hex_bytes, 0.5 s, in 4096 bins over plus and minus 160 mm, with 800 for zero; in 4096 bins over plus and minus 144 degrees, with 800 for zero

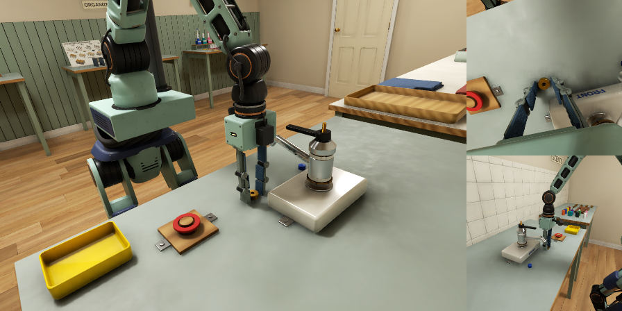R 25 352 530, 0 100 -1, 76 0 65, 38. Base. Camera 374, -3 44 90, 100 6 0

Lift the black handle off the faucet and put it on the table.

7FB80062A800800800B6E800800800
